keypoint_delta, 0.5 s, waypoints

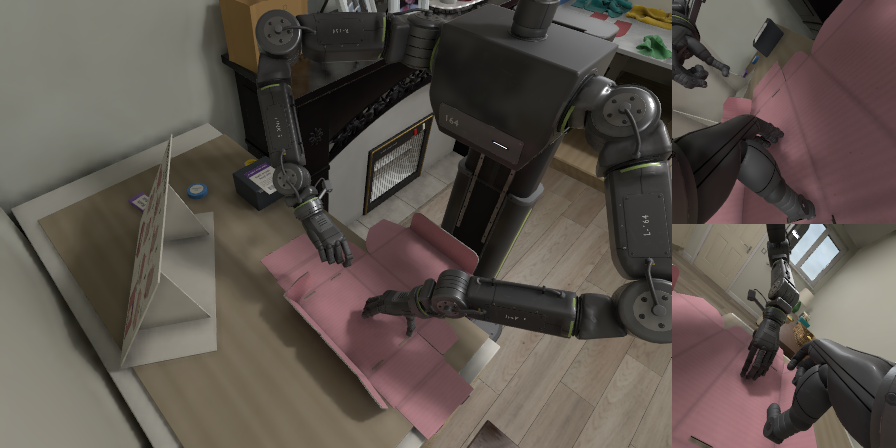R 16 698 536, 19 94 -27, 57 -33 -75, 32, tips 13 9 93, 13 69 92, 5 37 62, -8 34 55, -18 33 50. L 134 803 453, -11 98 -14, 82 2 -57, 81, tips 13 10 102, 18 -89 104, 3 -90 105, -10 -90 103, -24 -88 86. Base. Camera 824, 1 73 68, 100 -2 0

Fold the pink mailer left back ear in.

R511544608486501523480519536t500504497i500497500m500500500r500499500l500500500 L499507500503500500503502500t503497500i500500500m501497500r500500500l500500500 B500500500
